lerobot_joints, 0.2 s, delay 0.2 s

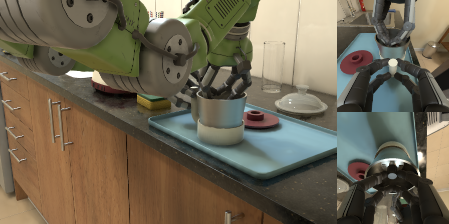R joints -14 -33 82 64 58 -122 -93, 469 -29 96, 17 33 -93, -89 45 0, 18, tips 18 -18 146, 18 16 145, -18 4 144, -18 -6 144. L joints 9 -4 45 57 115 -141 52, 477 54 73, -13 -85 -50, -99 15 0, 7, tips 19 11 146, 18 -12 146, -18 -10 146, -18 11 146. Torso joints 790. Base. Camera -192 -585 333, 65 70 -30, 73 -68 -1
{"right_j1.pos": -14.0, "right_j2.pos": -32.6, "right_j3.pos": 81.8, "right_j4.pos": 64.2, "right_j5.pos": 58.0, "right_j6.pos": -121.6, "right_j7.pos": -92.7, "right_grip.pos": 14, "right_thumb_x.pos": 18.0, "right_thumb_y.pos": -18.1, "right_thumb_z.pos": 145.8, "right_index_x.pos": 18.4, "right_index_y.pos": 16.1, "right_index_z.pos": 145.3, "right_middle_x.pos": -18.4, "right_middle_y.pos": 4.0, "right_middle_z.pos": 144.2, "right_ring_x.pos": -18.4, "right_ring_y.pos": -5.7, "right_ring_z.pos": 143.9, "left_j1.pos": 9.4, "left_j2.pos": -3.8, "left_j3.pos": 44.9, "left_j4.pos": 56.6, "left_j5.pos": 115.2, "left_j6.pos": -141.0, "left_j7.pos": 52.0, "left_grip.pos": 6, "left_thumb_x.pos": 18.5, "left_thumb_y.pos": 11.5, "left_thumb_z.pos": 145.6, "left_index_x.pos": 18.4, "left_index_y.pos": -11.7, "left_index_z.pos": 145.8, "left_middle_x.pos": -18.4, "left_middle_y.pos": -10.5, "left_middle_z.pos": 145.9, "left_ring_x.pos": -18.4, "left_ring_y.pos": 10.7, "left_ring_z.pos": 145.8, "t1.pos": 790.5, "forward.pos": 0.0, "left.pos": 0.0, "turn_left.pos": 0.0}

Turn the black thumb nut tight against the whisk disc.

{"right_j1.pos": -18.9, "right_j2.pos": -38.2, "right_j3.pos": 82.9, "right_j4.pos": 69.0, "right_j5.pos": 43.9, "right_j6.pos": -113.3, "right_j7.pos": -70.2, "right_grip.pos": 3, "right_thumb_x.pos": 18.1, "right_thumb_y.pos": 4.9, "right_thumb_z.pos": 135.5, "right_index_x.pos": 18.4, "right_index_y.pos": -14.6, "right_index_z.pos": 129.2, "right_middle_x.pos": -18.4, "right_middle_y.pos": -22.5, "right_middle_z.pos": 127.6, "right_ring_x.pos": -18.4, "right_ring_y.pos": 19.6, "right_ring_z.pos": 128.4, "left_j1.pos": 9.4, "left_j2.pos": -3.7, "left_j3.pos": 44.8, "left_j4.pos": 56.4, "left_j5.pos": 115.4, "left_j6.pos": -141.0, "left_j7.pos": 51.9, "left_grip.pos": 0, "left_thumb_x.pos": 18.4, "left_thumb_y.pos": 6.3, "left_thumb_z.pos": 143.4, "left_index_x.pos": 19.4, "left_index_y.pos": -3.7, "left_index_z.pos": 142.8, "left_middle_x.pos": -17.4, "left_middle_y.pos": -5.8, "left_middle_z.pos": 143.9, "left_ring_x.pos": -17.4, "left_ring_y.pos": 5.1, "left_ring_z.pos": 143.9, "t1.pos": 790.5, "forward.pos": -0.1, "left.pos": 0.0, "turn_left.pos": 0.0}
